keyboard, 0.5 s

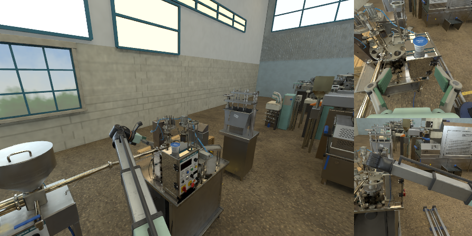R -186 441 929, 69 50 52, 60 0 -80, 96. Base. Camera 1752, 0 29 96, 100 0 0

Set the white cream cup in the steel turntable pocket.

B 0 -37 0.0
